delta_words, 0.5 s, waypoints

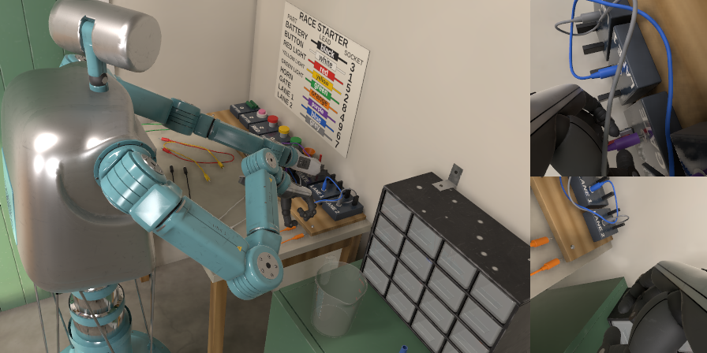R 175 860 1014, 26 91 -33, 79 0 61, 12, tips 18 28 107, 17 66 108, 6 44 75. L 241 926 1383, 28 55 79, -94 0 33, 11, tips 18 -29 106, 17 -65 108, 6 -43 74. Base. Camera 994, 5 58 82, 100 -9 0

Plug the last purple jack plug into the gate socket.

R right 0 open 1t500499500i500500500 L right 0 tipnear 1 close 7t500495500i501505500m500500500
